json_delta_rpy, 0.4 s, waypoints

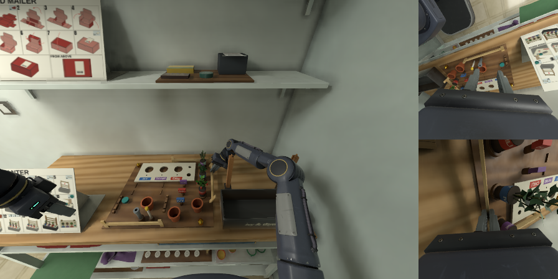R 648 -28 57, 1 50 -86, 1 86 50, 5. L 275 417 321, 23 -11 -97, 42 91 0, 40. Base. Camera 61 0 718, 81 -1 -59, -1 -100 0

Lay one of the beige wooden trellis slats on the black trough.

{"right": {"position": {"x": -7.3, "y": -54.5, "z": 106.0}, "rotation": {"roll": -2.7, "pitch": 10.7, "yaw": -19.2}, "grip": 0.00}, "left": {"position": {"x": -0.5, "y": 0.3, "z": 0.3}, "rotation": {"roll": 0.0, "pitch": -0.1, "yaw": 0.0}}}
